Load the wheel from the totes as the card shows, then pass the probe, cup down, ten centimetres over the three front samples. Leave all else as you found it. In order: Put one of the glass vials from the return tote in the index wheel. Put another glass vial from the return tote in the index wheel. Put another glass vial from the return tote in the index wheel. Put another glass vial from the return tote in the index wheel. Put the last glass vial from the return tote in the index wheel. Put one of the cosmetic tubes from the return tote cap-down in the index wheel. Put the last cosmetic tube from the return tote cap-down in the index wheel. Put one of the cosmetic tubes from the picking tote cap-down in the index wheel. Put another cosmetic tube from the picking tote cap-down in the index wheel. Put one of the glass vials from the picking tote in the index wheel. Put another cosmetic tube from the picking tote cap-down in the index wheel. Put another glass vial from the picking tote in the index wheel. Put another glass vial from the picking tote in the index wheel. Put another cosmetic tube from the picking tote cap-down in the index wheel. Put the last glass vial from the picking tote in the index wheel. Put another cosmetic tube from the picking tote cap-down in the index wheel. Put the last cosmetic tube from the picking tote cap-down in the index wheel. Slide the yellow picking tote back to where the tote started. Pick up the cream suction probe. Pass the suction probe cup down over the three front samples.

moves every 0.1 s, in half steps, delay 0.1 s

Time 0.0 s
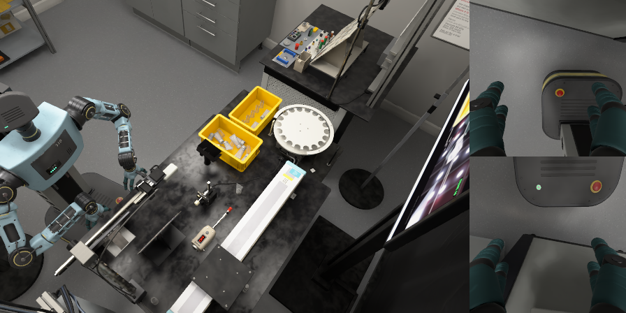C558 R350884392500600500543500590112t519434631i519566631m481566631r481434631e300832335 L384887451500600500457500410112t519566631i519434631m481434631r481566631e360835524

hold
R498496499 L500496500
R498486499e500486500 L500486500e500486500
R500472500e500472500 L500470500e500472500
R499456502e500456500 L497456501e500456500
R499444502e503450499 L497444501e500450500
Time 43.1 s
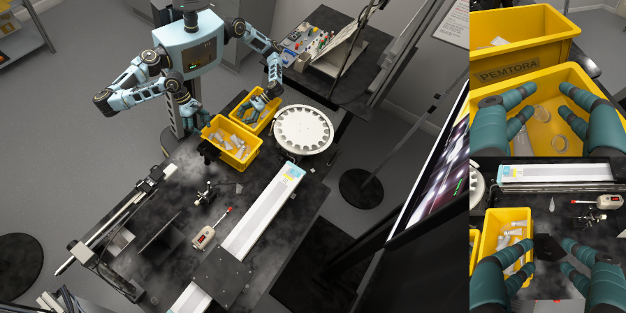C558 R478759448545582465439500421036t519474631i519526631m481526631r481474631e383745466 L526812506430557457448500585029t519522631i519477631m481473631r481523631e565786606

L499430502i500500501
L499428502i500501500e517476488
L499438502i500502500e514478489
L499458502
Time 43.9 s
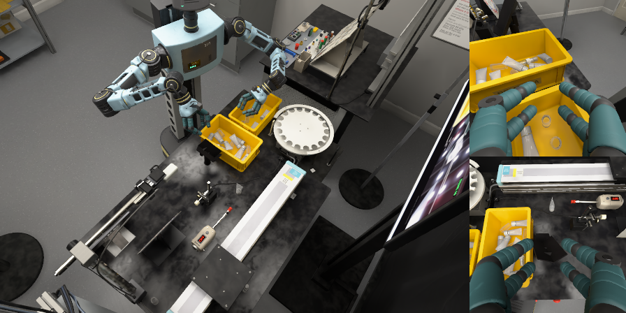C558 R478759448545582465439500421036t519474631i519526631m481526631r481474631e383745466 L526796506430557457448500585029t519522631i519477631m481477631r481523631e569781604

L499506497500490500500
L500514496500480500500
L500530496500478500500
L501544498500482500500
L500556500
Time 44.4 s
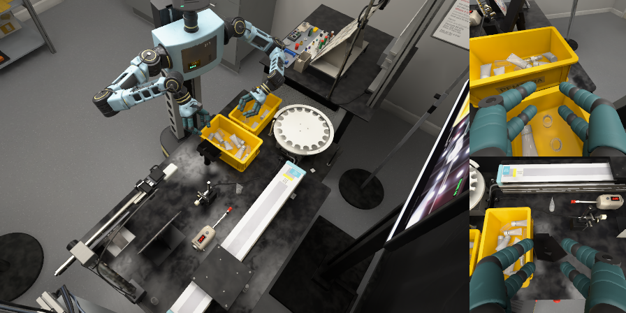C558 R478759448545582465439500421036t519474631i519526631m481526631r481474631e383745466 L526799505434557451441500580029t519522631i519477631m481477631r481523631e568781607

L499562502
L499556502
L499546502
L499526502
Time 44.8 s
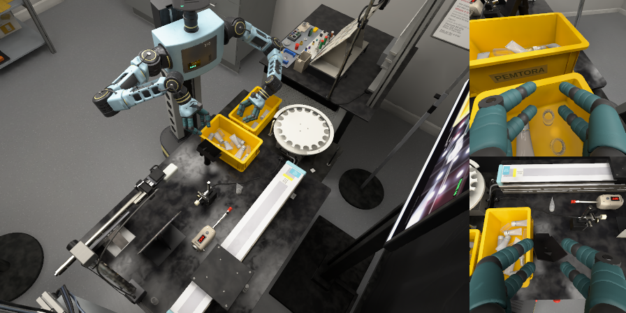C558 R478759448545582465439500421036t519474631i519526631m481526631r481474631e383745466 L526809505436557449437500578029t519522631i519477631m481477631r481523631e566784609

L499514502
hold
Lt500494500i500505500m500504500r500495500
hold
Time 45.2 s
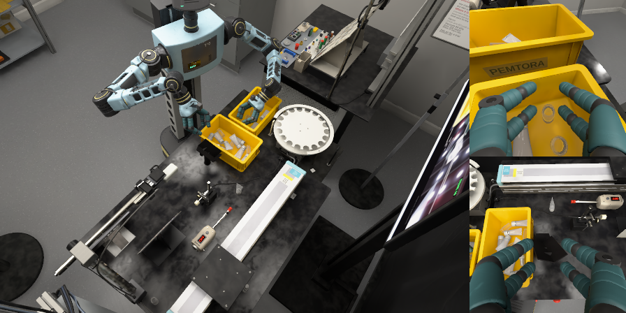C558 R478759448545582465439500421036t519474631i519526631m481526631r481474631e383745466 L526812505436557449437500578028t519522631i519478631m481477631r481523631e565785609

Lt500494500i500505500m500505500r500495500
Lt500494500i500505500m500504500r500495500
Lt500494500i500505500m500504500r500495500
Lt500494500i500505500m500504500r500495500
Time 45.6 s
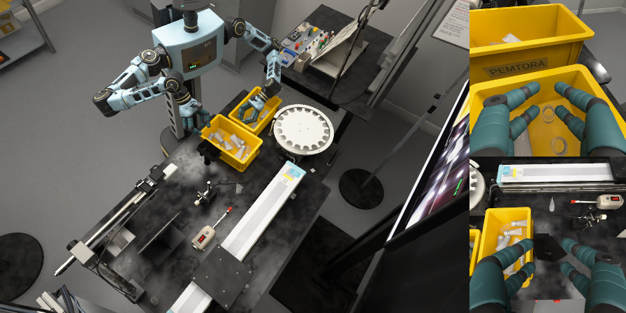C558 R478759448545582465439500421036t519474631i519526631m481526631r481474631e383745466 L526812504436557449437500578015t519514631i519484631m481482631r481517631e565785609

Lt500494500i500505500m500504500r500495500
Lt500494500i500505500m500504500r500495500
Lt500494500i500505500m500504500r500495500
Li500505500m500499500r500501500
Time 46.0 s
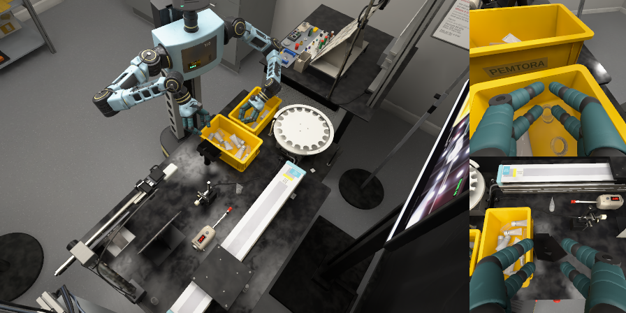C558 R478759448545582465439500421036t519474631i519526631m481526631r481474631e383745466 L526812504436557449437500578002t519507631i519489631m481486631r481512631e565785609

Li500505500m500499500r500501500
Lt500498499i500503499m500503499r500496499
Lt500496498i500505497m500507498r500492498
hold
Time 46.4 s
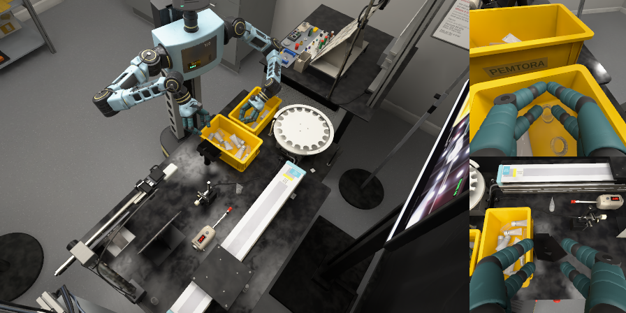C558 R478759448545582465439500421036t519474631i519526631m481526631r481474631e383745466 L526812505436557449437500578000t519505632i519492632m481485631r481512631e566785609

Lt500496498
Li500505498
hold
hold
Lt500500499i500502499m500501499r500499499
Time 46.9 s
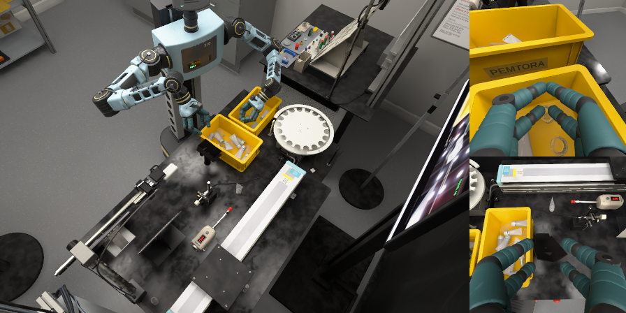C558 R478759448545582465439500421036t519474631i519526631m481526631r481474631e383745466 L526812505436557449437500578000t519504631i519492631m481489630r481508631e566785609

Lt500509500i500495500m500495500r500506500
Lt500516500i500488500m500490500r500513500
Lt500516500i500486500m500489501r500514500
Lt500511500m500490501
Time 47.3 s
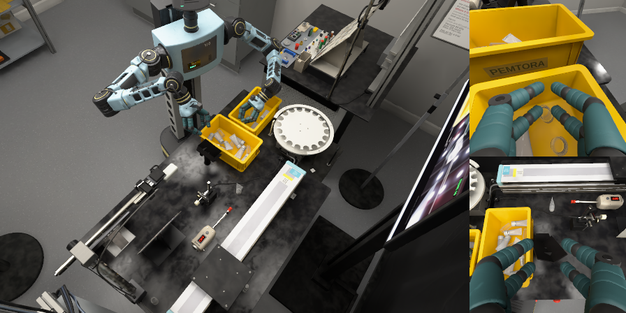C558 R478759448545582465439500421036t519474631i519526631m481526631r481474631e383745466 L526812504436557449437500578013t519515631i519485631m481484630r481515631e566785609

Lm500492501r500505500
hold
L499498502
L499486502m500501500
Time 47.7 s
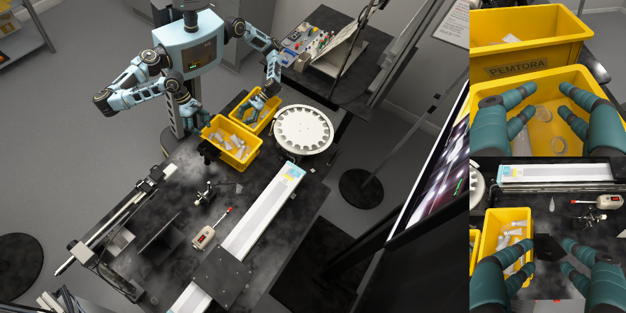C558 R478759448545582465439500421036t519474631i519526631m481526631r481474631e383745466 L526812505436557449437500578028t519522631i519478631m481475631r481522631e565785609

L499468502m500502500
L499446502m500503500
L499432502
L499428502
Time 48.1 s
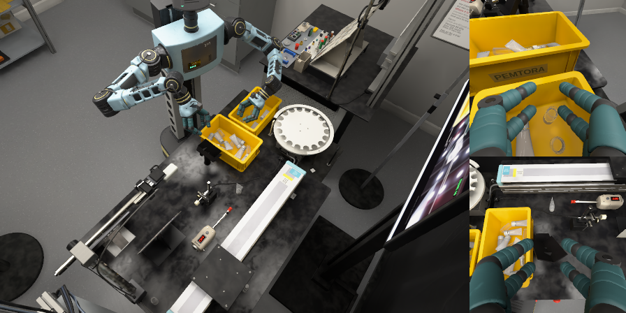C558 R478759448545582465439500421036t519474631i519526631m481526631r481474631e383745466 L526806505436557449437500578029t519523631i519477631m481476631r481522631e566784609

L499438502
L499456502
hold
L499492502
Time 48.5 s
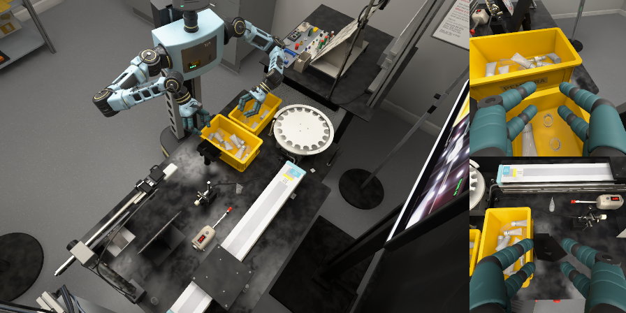C558 R478759448545582465439500421036t519474631i519526631m481526631r481474631e383745466 L526797505436558449437500578029t519523631i519477631m481477631r481522631e569781608

hold
hold
L514500521508496493500
L533500541518490482500
L558500572534484468500
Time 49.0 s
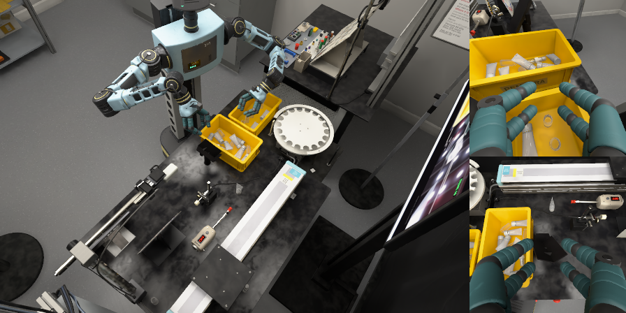C558 R478759447545582465439500421036t519474631i519526631m481526631r481474631e383745466 L527796505437558449437500578029t519523631i519477631m481477631r481522631e569780608

L576502594545478455500
L589504608552474450500
L591508608555474449500
L578520593547478456500
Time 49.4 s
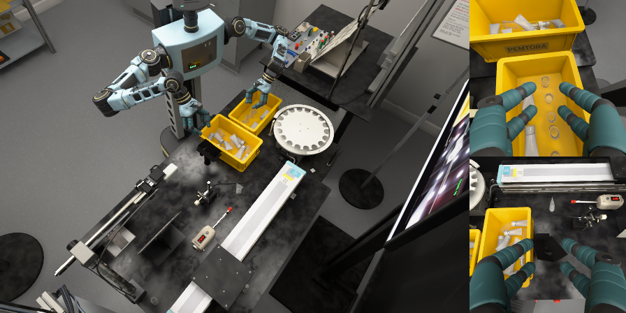C558 R478759448545582465439500421036t519474631i519526631m481526631r481474631e383745466 L539797520459581459428498569029t519523631i519477631m481477631r481522631e573767617

L562536573538482465500
L539556547524490479500
L522568527515494488500
L507568513
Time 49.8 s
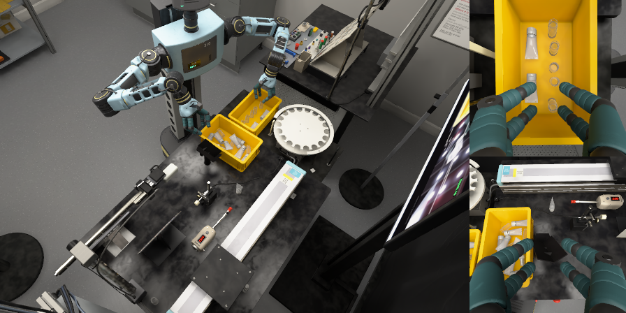C558 R478759448545582465439500421036t519474631i519526631m481526631r481474631e383745466 L552805534483596477420500560029t519523631i519477631m481477631r481522631e573761622

L501560507t500495500i500504500m500505500r500496500
L498538504
Li500504500m500505500
Lt500495500i500504500m500505500r500496500
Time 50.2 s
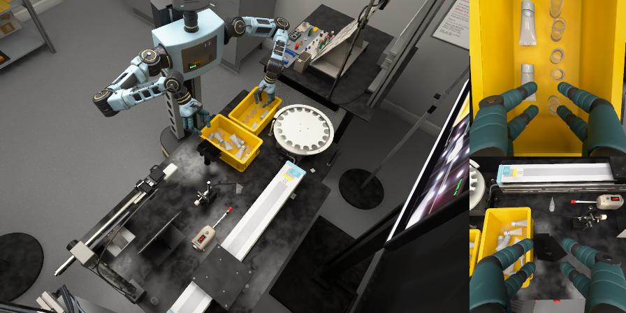C558 R478759448545582465439500421036t519474631i519526631m481526631r481474631e383745466 L553814535484596479419500559023t519519631i519480631m481480631r481520631e572763622

Lt500495500i500504500m500505500
Lt500495500i500504500m500505500r500497501
Lt500495500i500504500m500505500r500497501
Lt500495500i500504500m500505500r500497501
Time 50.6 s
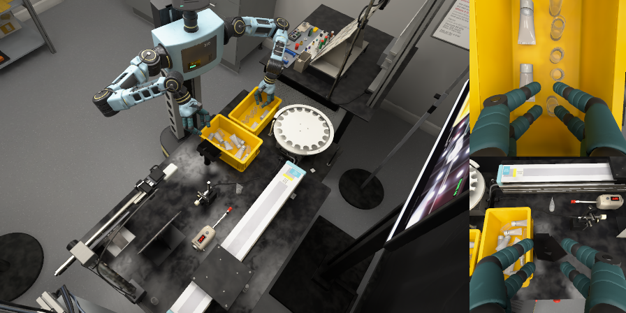C558 R478759448545582465439500421036t519474631i519526631m481526631r481474631e383745466 L553814535484597479419500559014t519514631i519484631m481486631r481517630e572763622

Lt500495500i500504500m500505500r500496500
Lt500495500i500504500m500505500r500495500
Lt500495500i500504500m500505500
Li500504500m500505500r500496500
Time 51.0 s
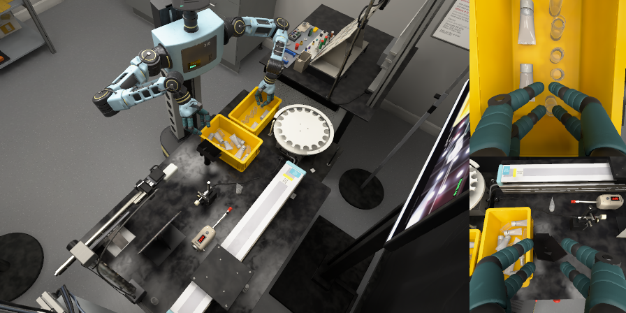C558 R478759448545582465439500421036t519474631i519526631m481526631r481474631e383745466 L553814535484597479419500559003t519508631i519488631m481491631r481514631e572763622

Li500499501r500496501
Li500499500m500501499r500501500
Lt500497498i500505498m500506497r500496498
Lt500494497i500510496m500510495r500492496
Li500510496
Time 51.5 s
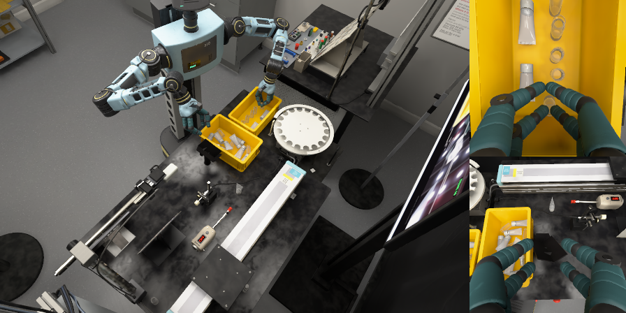C558 R478759448545582465439500421036t519474631i519526631m481526631r481474631e383745466 L553814535485597479419500559000t519504631i519490631m481495631r481511631e572763622

Lt500498499i500505498m500505498r500495498
Li500503499m500503499r500496499
Lt500503500i500499499m500498499r500500499
Lt500512501i500492501m500489501r500506501
Lt500517501i500487501m500483501r500511501
Lt500515500m500483501r500512501
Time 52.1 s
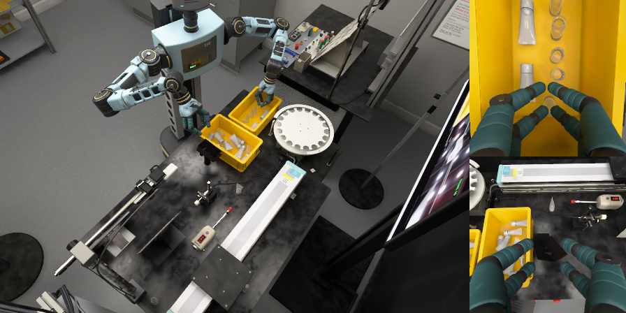C558 R478759448545582465439500421036t519474631i519526631m481526631r481474631e383745466 L553814535485597479419500559006t519510631i519488631m481491631r481512630e572763622

Lt500509500i500492500r500512501
Lm500495500r500509501
Lr500506501
L499498502
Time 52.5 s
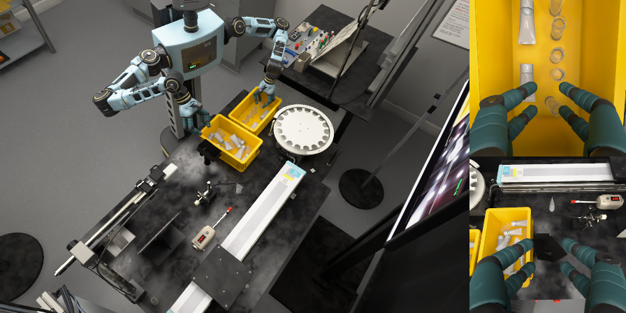C558 R478759448545582465439500421036t519474631i519526631m481526631r481474631e383745466 L553814535484597479419500559028t519522631i519478631m481478631r481525631e572763622

L499482502
L500462500
L500440500r500498500
L497430501r500496500
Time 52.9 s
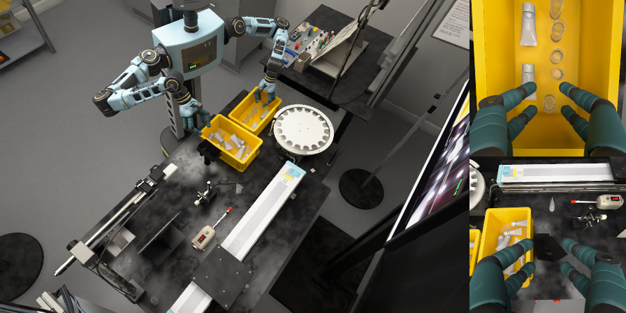C558 R478759448545582465439500421036t519474631i519526631m481526631r481474631e383745466 L553809535484597479419500559029t519523631i519478631m481477631r481527631e573761622

L497432501
L499442502
L499464502
hold
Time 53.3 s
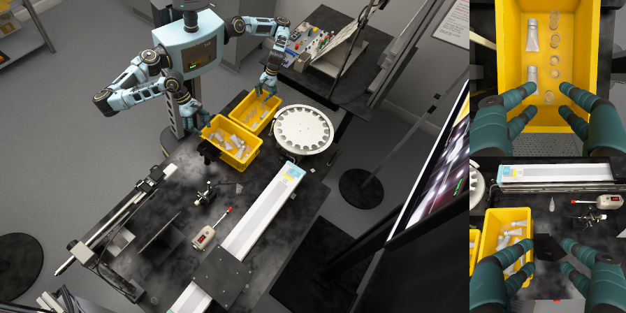C558 R478759448545582465439500421036t519474631i519526631m481526631r481474631e383745466 L553799535485597479419500559029t519523631i519478631m481477631r481523631e574760621

hold
hold
L496516503
L493534505500498500500
L491544504
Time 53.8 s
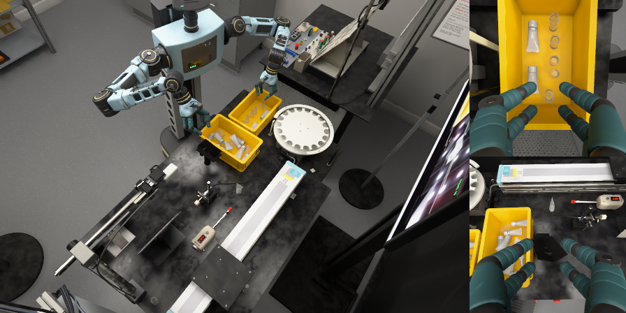C558 R478759448545582465439500421036t519474631i519526631m481526631r481474631e383745466 L553799535484597479419500559029t519523631i519478631m481477631r481523631e574760621

L494544504
L496544503
L498546504
L499546502
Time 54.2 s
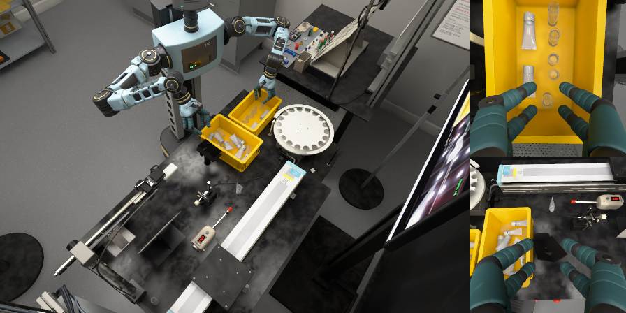C558 R478759448545582465439500421036t519474631i519526631m481526631r481474631e383745466 L552807536484597479419500558029t519523631i519478631m481477631r481523631e573761622

L499542502
L499526502
L499512502
hold
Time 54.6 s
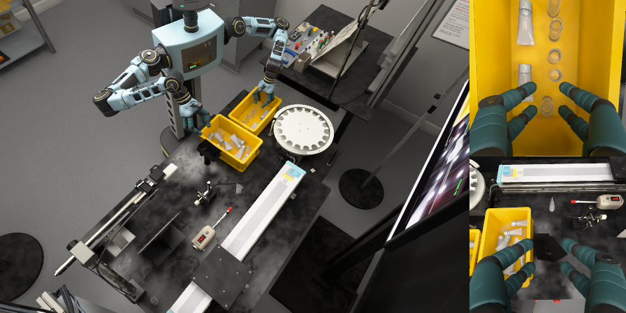C558 R478759448545582465439500421036t519474631i519526631m481526631r481474631e383745466 L552814536484597479419500558029t519523631i519478631m481477631r481523631e572763623

Lt500495500i500505500m500505500r500494500
hold
Lt500495500i500505500m500505500r500494500
Lt500495500i500505500m500505500r500494500
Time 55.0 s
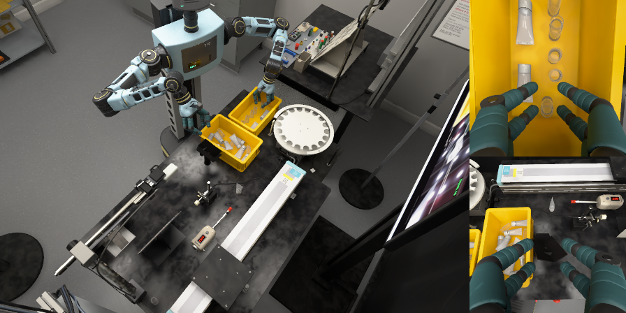C558 R478759448545582465439500421036t519474631i519526631m481526631r481474631e383745466 L552815536485597479419500558022t519519631i519481631m481480631r481519631e572763623

Lt500495500i500505500m500505500r500494500
Lt500495500i500505500m500505500r500494500
Lt500495500i500505500m500505500r500494500
Lt500495500i500505500m500506500r500494500
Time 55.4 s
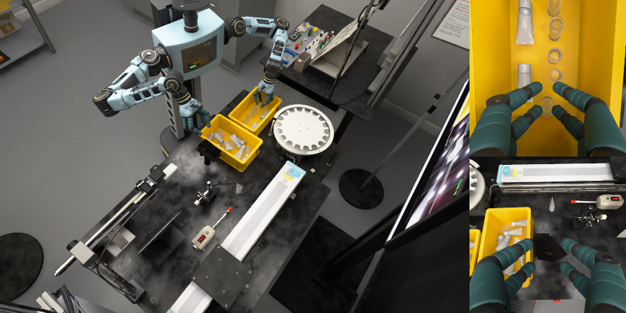C558 R478759448545582465439500421036t519474631i519526631m481526631r481474631e383745466 L552815536485597479419500558010t519513631i519487631m481486631r481513632e572763623

Lt500495500i500505500m500501500r500499500
Lt500495500i500505500r500500499
Lt500495500i500505500m500500499
Lt500499499i500502499m500505498r500495498
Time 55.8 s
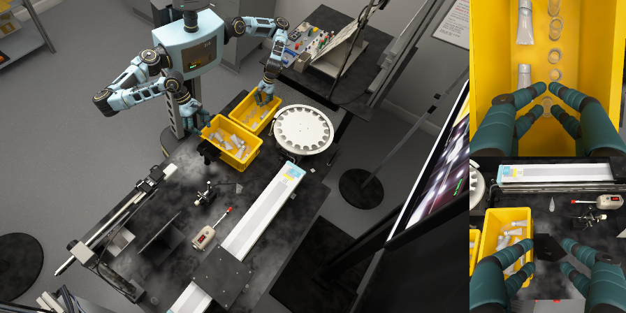C558 R478759448545582465439500421036t519474631i519526631m481526631r481474631e383745466 L552814536485597479419500558000t519508631i519491631m481486632r481512632e572763623

Lt500497498i500506497m500510497r500490497
Lt500498498i500504497m500508497r500491497
Lm500506498r500493498
Lm500504499
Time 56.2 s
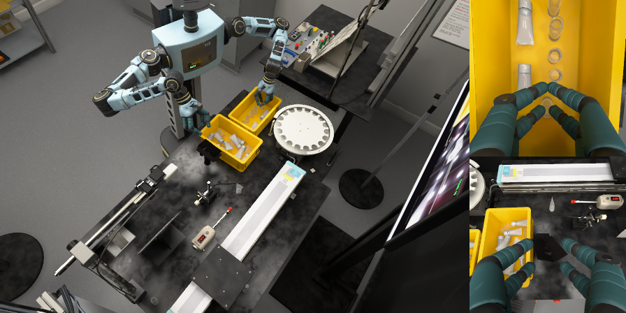C558 R478759448545582465439500421036t519474631i519526631m481526631r481474631e383745466 L552814536485597479419500558000t519506631i519493630m481491630r481508630e572763623

Li500503499m500503499
Lt500503500i500499500m500499500r500502500
Lt500511501i500491501m500491501r500510501
Lt500515501i500485501m500486501r500515501
Lt500513500m500486501r500516501
Li500491500m500490500
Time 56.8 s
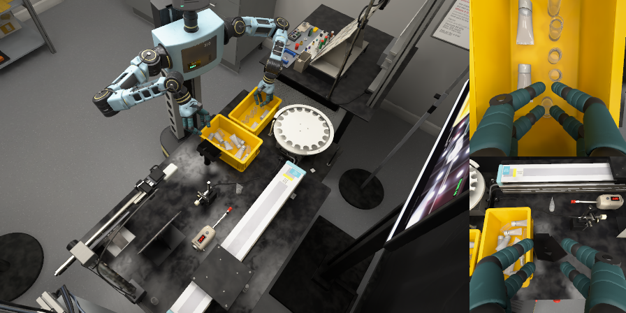C558 R478759448545582465439500421036t519474631i519526631m481526631r481474631e383745466 L552814536485597479419500558012t519515631i519487631m481486631r481513631e572763623

Lt500503500m500496500r500505500
Lr500501500
L499496502
L499482502
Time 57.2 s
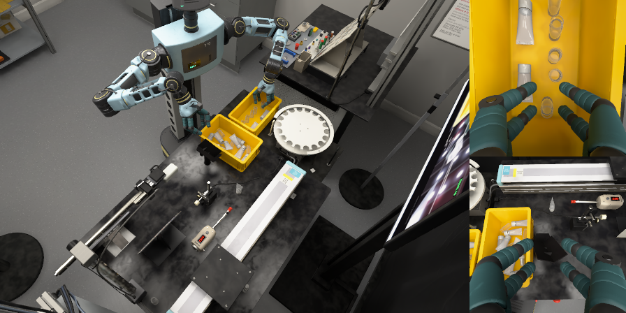C558 R478759448545582465439500421036t519474631i519526631m481526631r481474631e383745466 L552814536485597479419500558029t519523631i519478631m481477631r481523631e572763623

L499462502
L497440501
L498430499
L497432501
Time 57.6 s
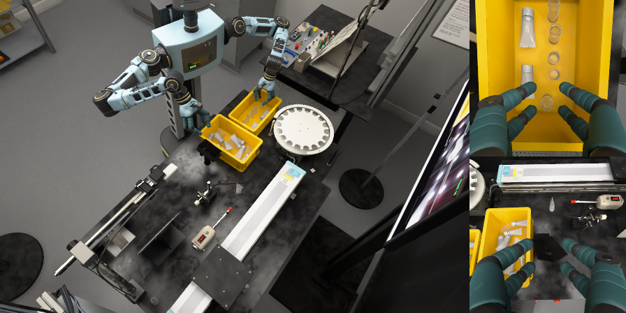C558 R478759448545582465439500421036t519474631i519526631m481526631r481474631e383745466 L552807536485597479419500558029t519523631i519478631m481477631r481523631e573761623

L499444502
L499464502
hold
hold
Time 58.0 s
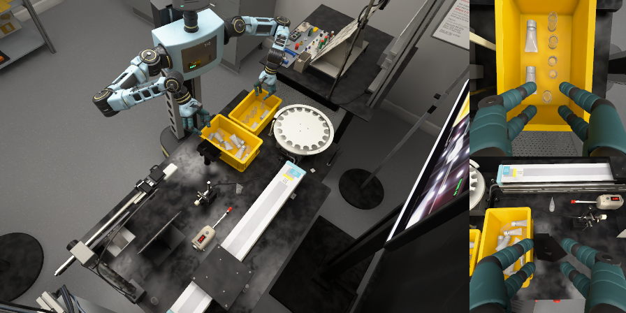C558 R478759448545582465439500421036t519474631i519526631m481526631r481474631e383745466 L552799536485597479419500558029t519523631i519478631m481477631r481523631e574760621

hold
L489498490492508507500
L479498478483518516500
L466500465471528526500
L460506460467532530500e496506507
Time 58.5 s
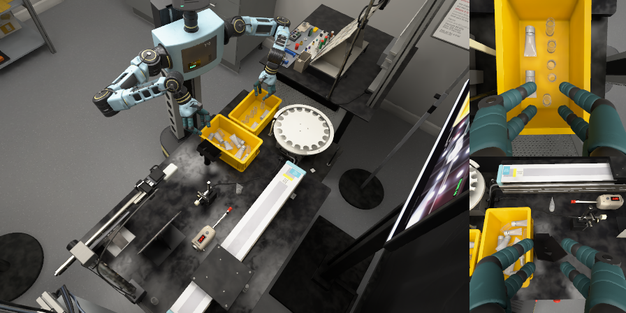C558 R478759448545582465439500421036t519474631i519526631m481526631r481474631e383745466 L550798534480595476421499562029t519523631i519478631m481477631r481523631e573760621

L463520461468530529500
L471536470475524523500
L480552481484516514500
L489560490489508508500
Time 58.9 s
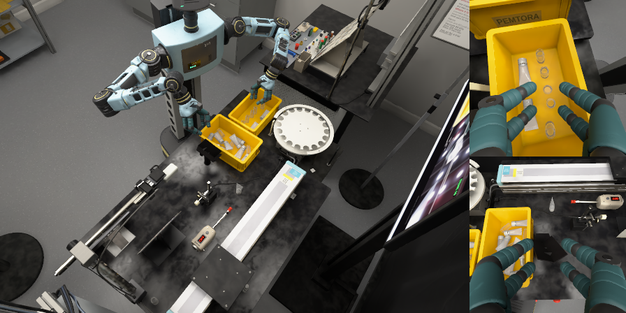C558 R478759448545582465439500421036t519474631i519526631m481526631r481474631e383745466 L544801527460585466434499575029t519523631i519478631m481477631r481523631e573762622

L495560497
L497552501t500495500i500505500m500505500r500495500
L499534502
Lt500495500i500505500m500505500r500495500
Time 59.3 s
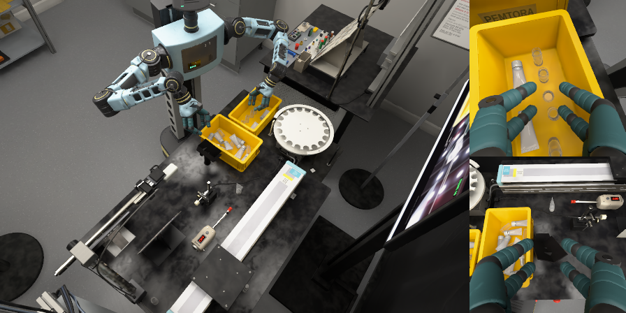C558 R478759448545582465439500421036t519474631i519526631m481526631r481474631e383745466 L542811525455582463437500577027t519522631i519478631m481478631r481522631e571766622

Lt500495500i500505500m500505500r500495500
L499500502t500495500i500505500m500505500r500495500
Lt500495500i500505500m500505500r500495500
Lt500495500i500505500m500505500r500495500
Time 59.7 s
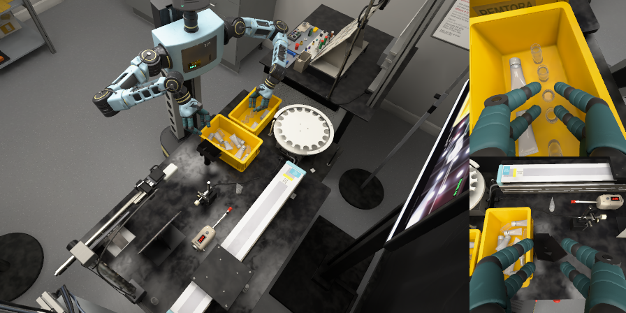C558 R478759448545582465439500421036t519474631i519526631m481526631r481474631e383745466 L542813525455582463437500577013t519514631i519485631m481484631r481515631e571766622

Lt500495500i500505500m500505500r500501500
Lt500495500i500505500m500505500
Lt500495500i500505500m500505500
Lt500495500i500505500m500505500
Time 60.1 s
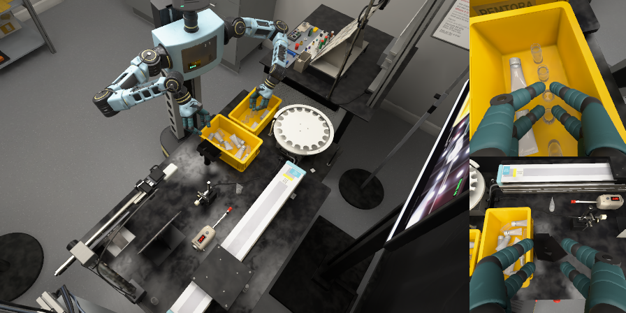C558 R478759448545582465439500421036t519474631i519526631m481526631r481474631e383745466 L542813525455582463437500577003t519509631i519490631m481489631r481514631e571766622

Li500505500m500505500r500501500
Lt500497499i500504499m500503499r500496499
Lt500495498i500506497m500505498r500493498
Li500506497r500493498
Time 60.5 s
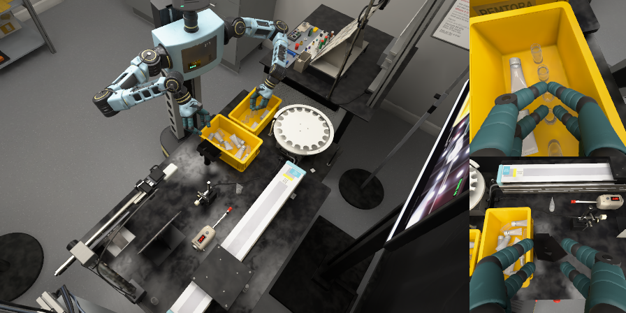C558 R478759448545582465439500421036t519474631i519526631m481526631r481474631e383745466 L542813525456582463437500577000t519506632i519493632m481494631r481515631e571766622

Li500506497r500495499
hold
hold
Lt500498499i500504498m500500499r500499500
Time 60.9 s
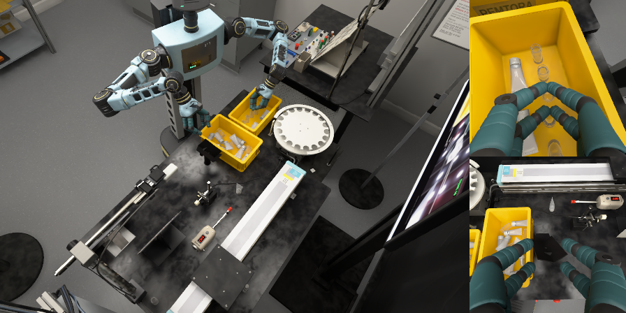C558 R478759448545582465439500421036t519474631i519526631m481526631r481474631e383745466 L542813525456582463437500577000t519505631i519493631m481496630r481510630e571766622

Lt500507499i500496499m500492500r500504500
Lt500515500i500487500m500484501r500510501
Lt500517500i500484500m500483501r500512501
Lm500487501
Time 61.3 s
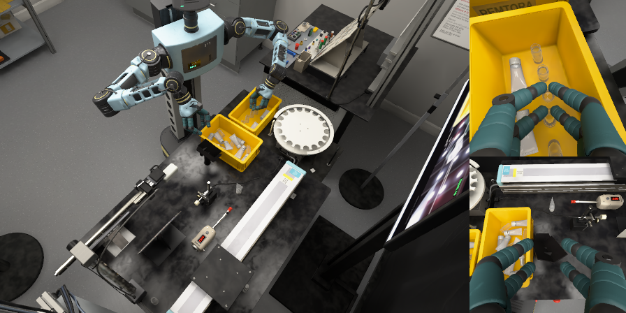C558 R478759448545582465439500421036t519474631i519526631m481526631r481474631e383745466 L542813525456582463437500577005t519511631i519490631m481490630r481513630e571766622

Lt500505500i500494500
Li500498500
hold
L499490502
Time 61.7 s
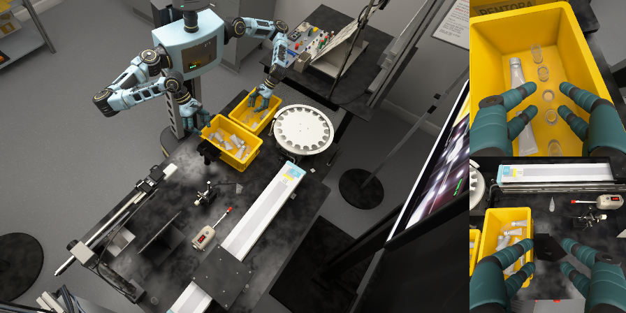C558 R478759448545582465439500421036t519474631i519526631m481526631r481474631e383745466 L542813525455582463437500577029t519523631i519478631m481478631r481522631e571766622

L499472502
L499450502
L499434502
L499428502
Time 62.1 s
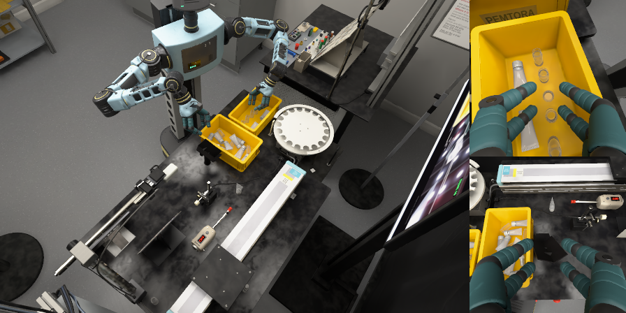C558 R478759448545582465439500421036t519474631i519526631m481526631r481474631e383745466 L542808525456582463436500577029t519523631i519478631m481478631r481522631e572765622

L499436502
L499452502
L497474501
hold
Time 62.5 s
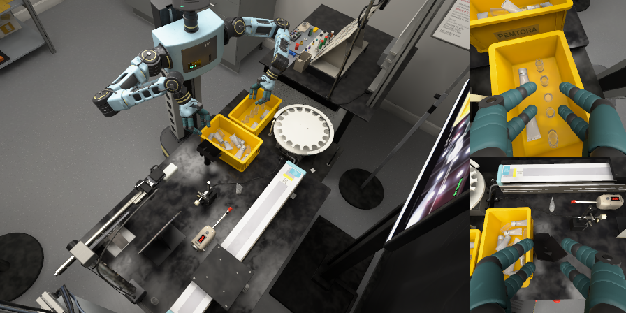C558 R478759448545582465439500421036t519474631i519526631m481526631r481474631e383745466 L542798525456582463436500577029t519523631i519478631m481477631r481522631e573763622

hold
hold
L493498496496512507500
L486498493491526513500
L479500487487536521500
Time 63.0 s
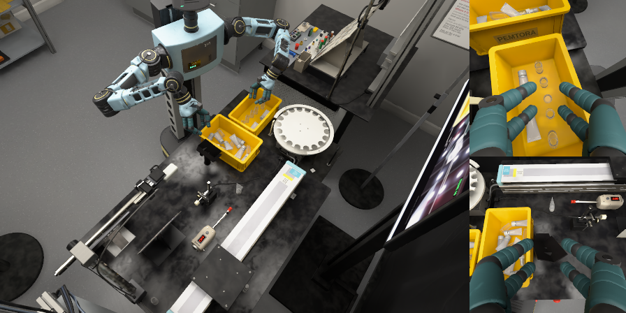C558 R478759448545582465439500421036t519474631i519526631m481526631r481474631e383745466 L541797525451579465441500581029t519523631i519478631m481477631r481522631e573764620

L479504487487538522500
L483520489489530517500
L489538495493518510500
L494558499
